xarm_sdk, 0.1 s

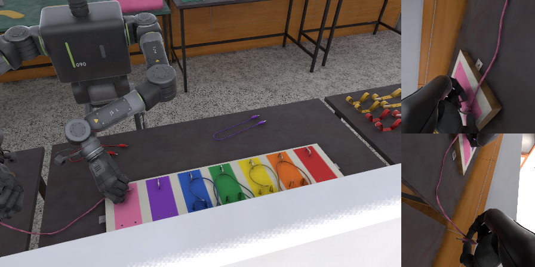R 712 -243 119, 78 -37 -50, 42 91 0, 0, tips 18 35 106, 19 55 108, 6 45 63, -10 43 56, -22 42 51. L 625 52 22, 0 55 -84, -100 0 0, 15, tips 17 -25 106, 17 -67 107, 6 -44 72, -10 -39 63, -22 -40 57. Base. Camera 1254 126 748, -74 19 -65, 26 97 -1
right.set_servo_cartesian([711.8, -242.6, 119.1, -179.8, 59.9, 155.0])
right.set_gripper_position(1)
right.move_thumb(17.5, 34.9, 106.2)
right.move_index(18.6, 55.3, 108.0)
right.move_middle(6.5, 44.6, 62.9)
right.move_ring(-10.0, 43.0, 55.6)
right.move_little(-21.8, 41.5, 51.0)
left.set_servo_cartesian([625.5, 52.1, 21.8, 180.0, 33.1, -90.0])
left.set_gripper_position(136)
left.move_thumb(16.9, -25.1, 106.4)
left.move_index(17.3, -67.3, 107.2)
left.move_middle(6.1, -43.7, 72.4)
left.move_ring(-10.2, -39.4, 63.5)
left.move_little(-21.6, -40.3, 56.5)
base.move(0.0, 0.0, 0.0)

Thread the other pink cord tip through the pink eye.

right.set_servo_cartesian([711.7, -241.1, 118.4, -179.8, 59.9, 155.1])
right.set_gripper_position(0)
right.move_thumb(17.7, 40.8, 103.2)
right.move_index(19.8, 49.4, 104.9)
right.move_middle(6.5, 44.7, 62.8)
right.move_ring(-10.1, 43.3, 55.4)
right.move_little(-21.4, 41.5, 51.1)
left.set_servo_cartesian([625.6, 51.4, 44.3, 179.7, 32.7, -90.2])
left.set_gripper_position(99)
left.move_thumb(17.9, -29.1, 105.4)
left.move_index(18.2, -63.3, 106.2)
left.move_middle(6.1, -43.7, 71.4)
left.move_ring(-10.2, -40.4, 64.5)
left.move_little(-20.6, -39.3, 57.5)
base.move(0.0, 0.1, 0.0)
